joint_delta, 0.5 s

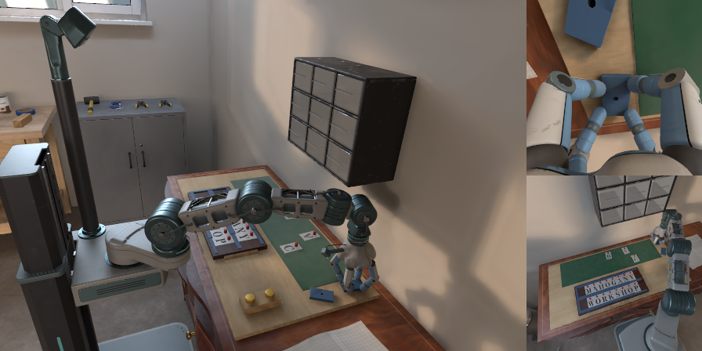R joints 45 -18 62 37 -9 76 -52, 686 -347 36, 9 0 -100, 82 57 8, 44, tips 0 -29 155, 37 0 156, 0 34 158, -30 0 159. Torso joints 510. Base. Camera 91 -989 775, 36 83 -43, 93 -37 4

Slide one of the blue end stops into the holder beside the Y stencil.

R490516485494481523513485t500516493i470500487m500463481r538500478 B500500500
